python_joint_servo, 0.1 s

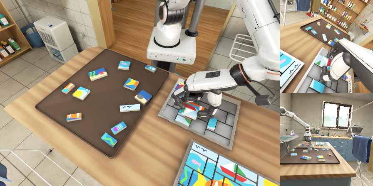R joints -28 31 85 -66 104 112, 622 132 45, 16 -6 -98, -26 -97 2, 28, tips 24 32 156, 24 99 157, 9 64 89, -14 61 79, -31 59 73. Torso joints 414. Base. Camera 951 10 526, -61 -13 -78, -20 98 0
arm.servo_j([-0.484, 0.547, 1.489, -1.148, 1.817, 1.963])
arm.gripper.move(0.028)
arm.move_thumb(0.024, 0.032, 0.156)
arm.move_index(0.024, 0.099, 0.157)
arm.move_middle(0.009, 0.064, 0.089)
arm.move_ring(-0.014, 0.061, 0.079)
arm.move_little(-0.031, 0.059, 0.073)
torso.move(0.414)
base.move(0.000, 0.000, 0.000)

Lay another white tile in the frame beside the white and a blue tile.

arm.servo_j([-0.497, 0.658, 1.319, -1.161, 1.902, 1.940])
arm.gripper.move(0.013)
arm.move_thumb(0.024, 0.044, 0.152)
arm.move_index(0.025, 0.087, 0.152)
